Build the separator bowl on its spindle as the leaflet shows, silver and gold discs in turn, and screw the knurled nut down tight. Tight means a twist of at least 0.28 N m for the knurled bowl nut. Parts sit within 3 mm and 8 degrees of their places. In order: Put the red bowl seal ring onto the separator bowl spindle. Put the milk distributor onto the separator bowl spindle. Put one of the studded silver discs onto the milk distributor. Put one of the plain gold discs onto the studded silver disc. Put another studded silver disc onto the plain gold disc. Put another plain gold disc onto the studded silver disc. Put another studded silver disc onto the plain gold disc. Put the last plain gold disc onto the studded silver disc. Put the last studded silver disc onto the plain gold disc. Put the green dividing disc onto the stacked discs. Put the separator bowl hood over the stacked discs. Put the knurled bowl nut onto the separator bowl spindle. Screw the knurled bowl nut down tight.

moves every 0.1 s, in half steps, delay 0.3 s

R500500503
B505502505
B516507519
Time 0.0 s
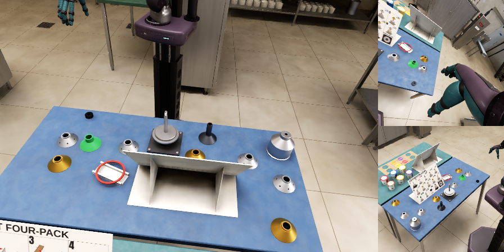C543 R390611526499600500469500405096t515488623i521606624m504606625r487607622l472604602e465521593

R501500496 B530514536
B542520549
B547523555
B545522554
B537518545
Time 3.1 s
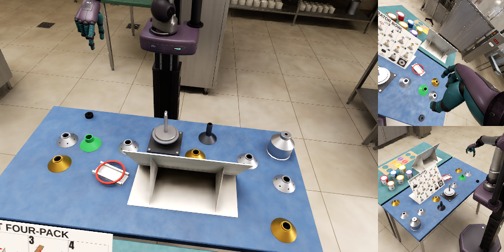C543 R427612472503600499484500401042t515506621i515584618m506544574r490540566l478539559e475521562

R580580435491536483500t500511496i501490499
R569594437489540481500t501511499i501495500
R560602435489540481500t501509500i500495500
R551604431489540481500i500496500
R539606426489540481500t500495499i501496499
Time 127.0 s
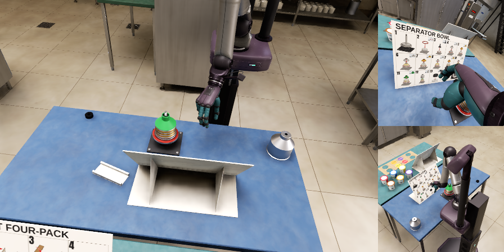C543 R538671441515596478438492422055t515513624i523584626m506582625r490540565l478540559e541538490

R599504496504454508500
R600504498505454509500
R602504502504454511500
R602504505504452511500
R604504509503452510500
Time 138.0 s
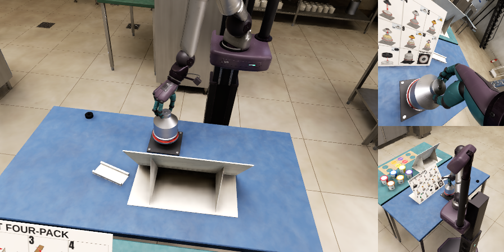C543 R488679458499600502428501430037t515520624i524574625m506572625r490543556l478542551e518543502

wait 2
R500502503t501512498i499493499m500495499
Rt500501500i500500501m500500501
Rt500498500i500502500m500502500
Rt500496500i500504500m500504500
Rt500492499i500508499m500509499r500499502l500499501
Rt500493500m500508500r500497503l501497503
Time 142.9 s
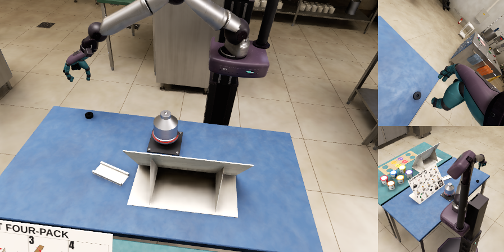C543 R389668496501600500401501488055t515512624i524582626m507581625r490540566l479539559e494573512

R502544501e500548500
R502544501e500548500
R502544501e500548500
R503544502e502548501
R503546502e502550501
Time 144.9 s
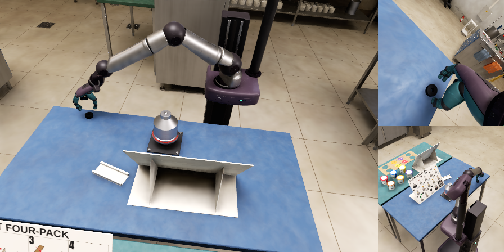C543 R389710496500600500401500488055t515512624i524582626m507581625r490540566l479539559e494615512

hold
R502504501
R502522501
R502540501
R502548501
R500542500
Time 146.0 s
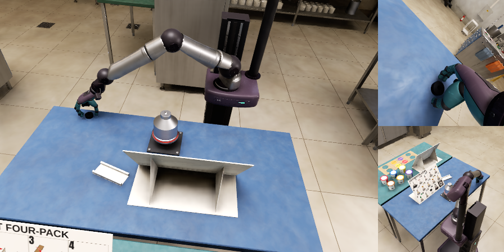C543 R389720496501600500401501488055t515512624i524582626m507581625r490540566l479539559e491623511

Rt500506500i500494500m500494500
Rt500512500i500488500m500488500
Rt500512500i500489500m500489500
Rt500506499i499497499m500498499r500500499
Rt501512497i499495498m500496498r500500497l500501498
Rt502520495i499491498m499491497l501500497
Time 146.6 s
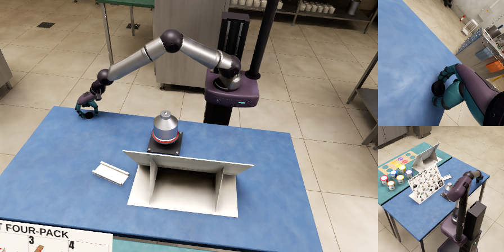C543 R389720496501600500401500488043t515517624i524576626m507575625r490540566l479539559e491623511

R502494501t501520495i499489498m499490497r500500497l501501497
R504478501t501520495i499488498m500489497r500500497l501501498
R506456499t501521494i499488497r500500497l501500498
R519428495r500500497l500500498
R534408488l500500498
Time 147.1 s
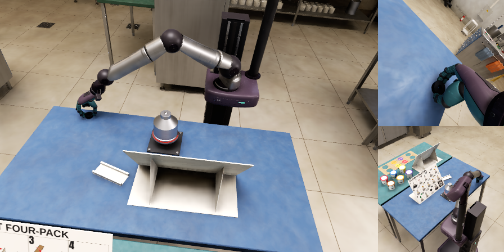C543 R389720496501600500401501488032t515524624i524572625m506571624r490540563l479539557e491623511

R561408479500496500500r500501497l500500498
R585416472500492500500
R604430464500490500500t502521494l500501498
R612440460500488500500
R616446458500486500500r499501499
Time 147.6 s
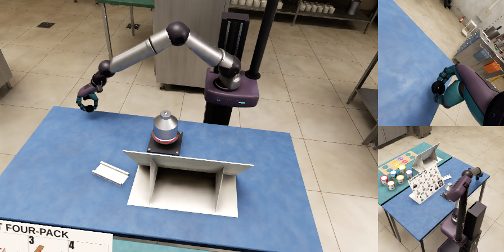C543 R396704493500600500401500487032t515524624i524571625m507571625r490541558l479540553e502608510

R617448459500484500500
R617448459498482499500
R617448459500482497500t503521494r500501499l500501499
R616448458500482497500
R617448456501482498500
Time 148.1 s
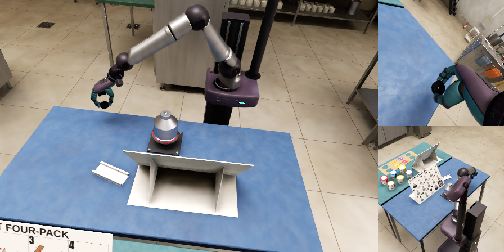C543 R417693485499600500402499478032t515524624i524571625m507571625r490542557l478541552e518595511

R617450456500482500500
R617448456500482500500
R616448458498484499500
R616450458500484497500
R616454458500486497500
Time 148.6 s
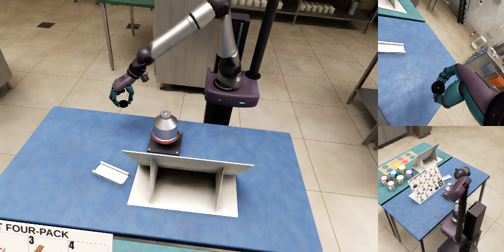C543 R442682475499600500406499465032t515524624i524571625m507570625r490543556l478542551e538583515

R617460456501486498500
R619470457500488500500
R616482458500490500500
R601494464
R582500469501494498500
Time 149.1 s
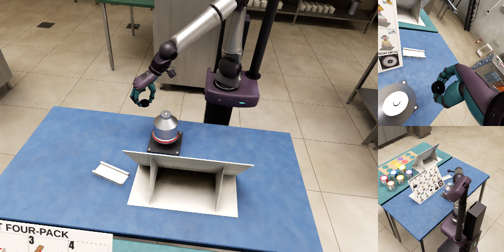C543 R468671466500600500411500454032t516524624i524571625m507570625r490543556l478542551e556578525

R552502482500478497500
R525500491500460497500
R506500499500448497500
R499500502500442500500
R497498500499438502500
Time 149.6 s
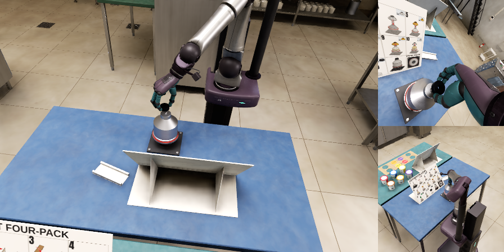C543 R488669458500600500415500447032t516524624i524571625m507570625r490543556l478542551e563576533

R499498502499434502500
R500498500497432500500
R498496499497430500500
R498496499497414500500
R498498499499394502500
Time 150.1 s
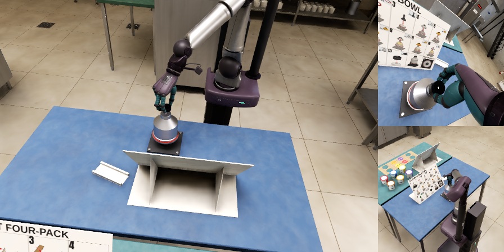C543 R489670458500600501444501417032t516524624i524571625m507570625r490543556l478542551e561577533

R500498500499378502500
R500500500500372500500
R500500503498370499500
R500500503501368498500
R500500503501368498500
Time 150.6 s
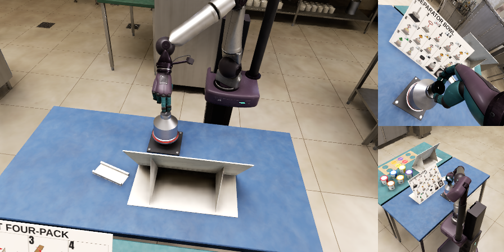C543 R489669457499600500519501402032t516524624i524571625m507570625r490543556l478542551e548579521

R500500503503368500500
R500502503503370500500
R499500504503370500500
R502500504503370500500
R502498504503372500500
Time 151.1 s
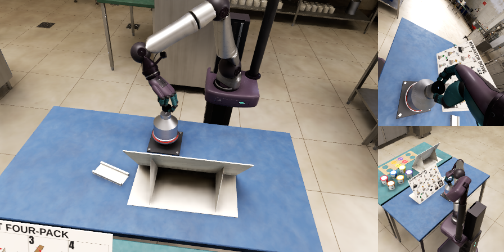C543 R489669457499600499588500453032t516524624i524571625m507570625r490543556l478542551e533586511

R502498501503404500500
R500498503503446500500
hold
hold
hold
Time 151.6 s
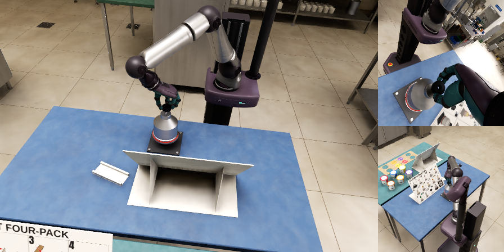C543 R489669457500600499591500542032t516524624i524571625m507570625r490543556l478542551e526594501

R499506502
R498514503
R498518503
R499516502
R502514501
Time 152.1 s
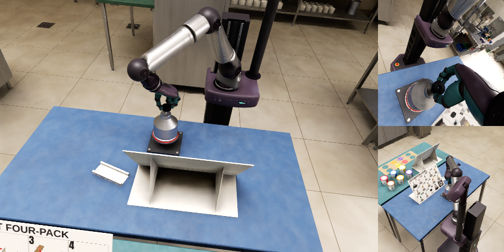C543 R489670458501600500587500550032t516524624i524571625m507570625r490543556l478542551e526594500

R502512501
hold
hold
R502500504
hold
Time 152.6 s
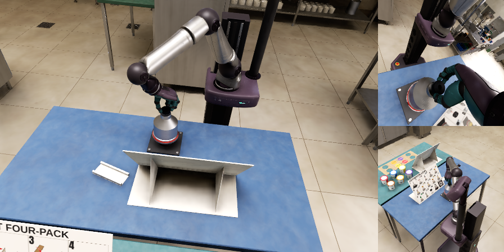C543 R488673457500600500587500550032t515523624i524571625m507570624r490543556l478542551e525595500

hold
R503500502500514500500
R504500501500532500500t501521494i498490498m499491497
R504500501500568500500
R504500501500600500500t502520495i498491498m499492498
R504500501499622502500
R504500501500630500500
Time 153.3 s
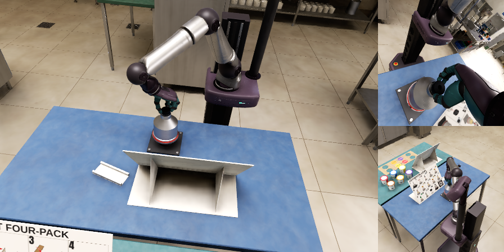C543 R488674457500600500592500540032t515523624i524570625m506570624r490543556l478542551e525595501

R504500501498632499500
R503500500498632499500
R504500501497632500500
R503500500497634500500
R503500500497634500500
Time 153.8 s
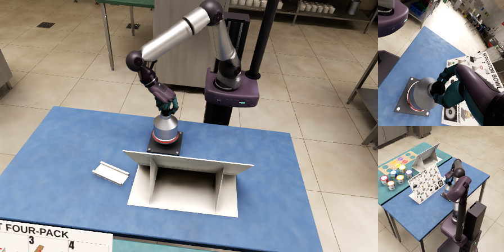C543 R489674458500600501588501453032t515522624i523570625m506569625r490543556l478542551e532587512

R502500501497632500500
R503500502497622500500
R503502502500612500500
R502502501500598500500
R502502501500582500500t503519496i499492499
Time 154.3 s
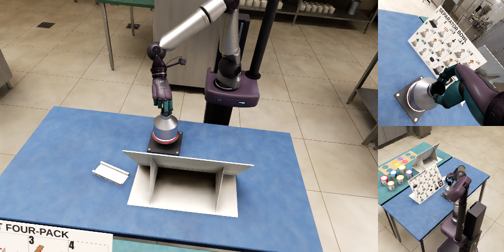C543 R489674458500600501519501402032t514522624i523570625m505569625r490543556l478542551e547579522

R502502501499568502500e536496515
R502502501499560502500
R503502500500556500500t502516496m501492498
R502502501500556500500t503515497
R502504501500556500500t503514497i499492498m500493498
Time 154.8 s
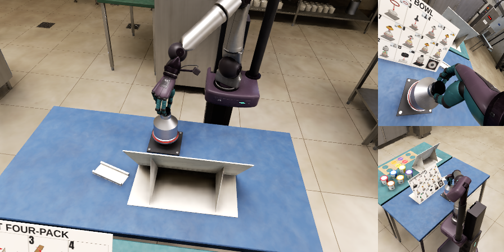C543 R489674458500600500450500413032t514524624i523571625m505571625r490543556l478542551e559577530

R502504501500556500500t503513497
R502504501502558501500i499493498
R502502501502560501500
R502502501502574501500t503515496i499491498m500492497
R500502500500588500500t503518496i499489498m500490497
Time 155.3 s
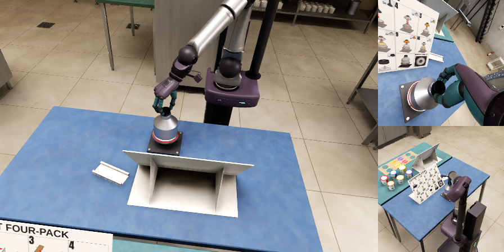C543 R489674457500600499419500441033t514524624i523571625m506571625r490543556l478542551e563577530

R500502500502606501500t502519495
R500500500502618501500t502520495i499488498m500489497
R502500501502628501500m500490497
R502500501500630500500t502519495i498490498
R502500501500632500500t502518496i498491498m500491498
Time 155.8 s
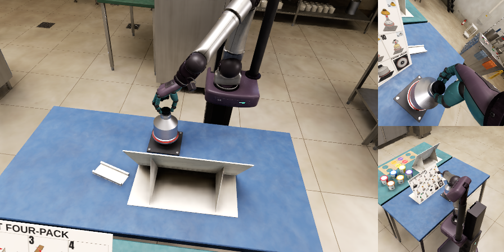C543 R489674457501600499400501494032t515524624i524571625m506571625r490543556l478542551e565578521

R502500501500632500500t502516496m500492498
R502500501501630498500t502515496i499492498m500493498
R502500501501630498500t502514497
R502500501500630497500t501513497i499493498m500494498
R503500500498630499500
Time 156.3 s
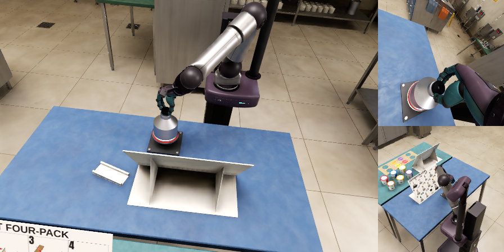C543 R489674457499600499448500585032t515523624i524571625m507571625r490543556l478542551e566591489

R502500501498606499500
R502500501500562497500t501515497i499492499m499493498
R503500502500526497500t501517496i499491499m499492498
Ri499491498
hold
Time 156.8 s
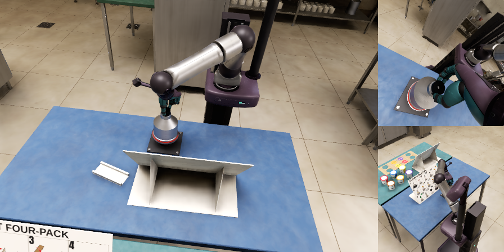C543 R489674457499600500531500595033t516523624i524571625m507571625r490543556l478542551e556601477

Rt500515496i498492498m500494498
R503498502500496500500t500508498i499496499m500497499
R503496502500492500500t500501500i500500501m500499500
R503496502500468500500t500498500i500502500m500502500
R503496502500428500500t500496500i500504500m500504500
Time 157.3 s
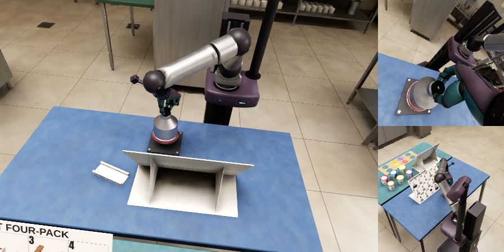C543 R489674457500600500542500591032t516523624i524571625m506570625r490543556l478542551e553603476

R502496501499392502500t499495500i500505500m500506500r500499502l500499501
R500496503499372502500i500504500r500497503l501497503
R499498504502366501500i500502500r500498506l500499504
R499498504502366501500r500499504l500499503
R499500502502366501500r500500503l501499505
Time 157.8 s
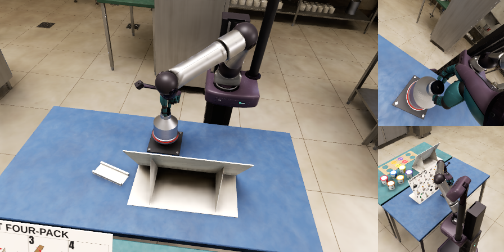C543 R489674457500600499499501600043t516518624i524576626m506575625r490542557l478541551e559598479

R499500502502364501500r500500502
R500500500500364503500r500500502l501500504
R500500500499364502500r500500502l500500502
R502500501499370502500r500500502
R500500503499382502500r500500502
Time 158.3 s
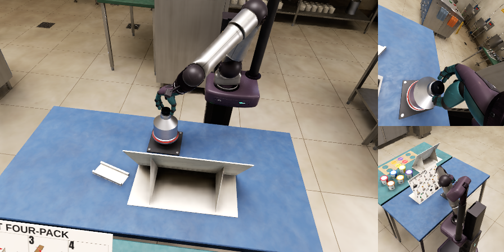C543 R489674458501600500415500553046t515516624i524577626m506577625r490540563l479539558e568584501

R502500501499394502500
R502500501499408502500
R499498502499424502500
R498498503499434502500e484498531
R499498502499440502500
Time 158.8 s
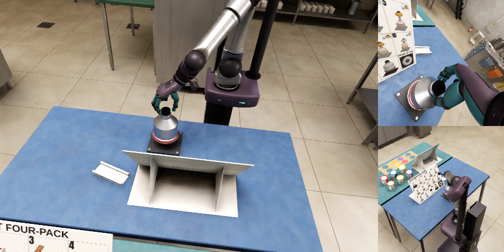C543 R489674457501600501406501467046t515516624i524577626m506577625r490540566l479539560e565577525

R498498503497440500500
R499498502497438500500
R498496499497438500500e474500500
R498498499499438502500
R498496499499434502500
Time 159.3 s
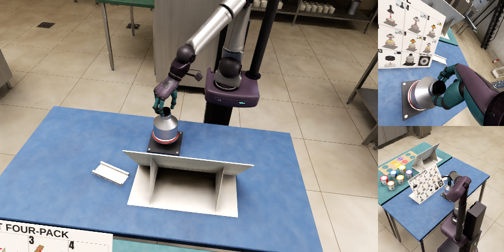C543 R489674458500600501432501426046t515516624i524577626m506577625r490540566l479539560e561577531

R500498500499420502500
R500498500498404499500e434512477
R499498502498386499500
R499498502498376499500
R499500502498370499500
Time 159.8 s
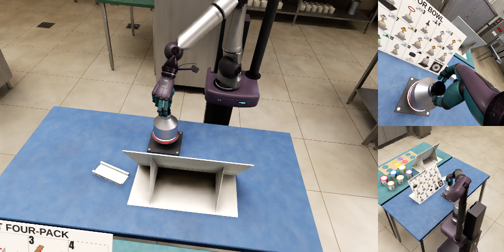C543 R489674457500600501477501403046t515516624i524577626m506577625r490540566l479539560e555577529

R500502503500366500500
R499502504501366498500
R499502504503366500500
R500502503503366500500
R500500503503366500500
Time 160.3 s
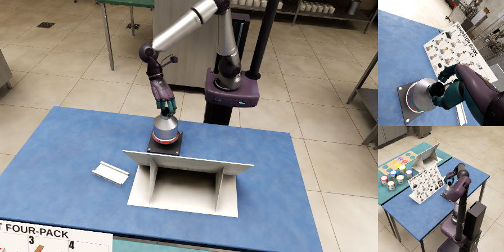C543 R489674457499600499573500431046t515516624i524577626m506577625r490540566l479539560e532585520

R502500504503366500500
R500500503503366500500
R502500501503394500500
R502500501503438502500
hold
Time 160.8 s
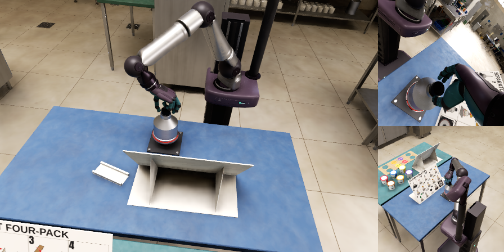C543 R489674457500600499599500515046t515516624i524577626m506577625r490540566l479539560e521593510

hold
R500498503
Rt500501500i499498500m500499500
R500498503500500500500t500505500i499494500m500495500
Ri500494500
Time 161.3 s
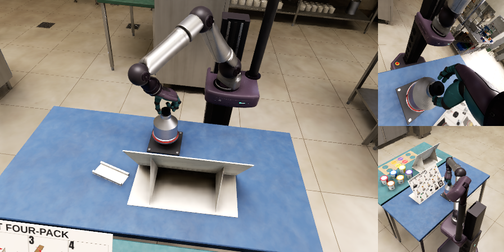C543 R489674457500600500587500550046t515516624i524577626m506577625r490540566l479539560e519596505

Rt500505500i500494500m500495500
R502500501t500502500i500499500m500499500
Rt500509498i499497499m500497499r500501498l500501498
Rt501517496i499493498m500495498r500500497l501500497
Rt501519496i499492498m500493498r500500497l501501497
R503498502t502520495i499491497m500493497r500500497l501501497
R503498502500508500500t502520495i499490498r500500497
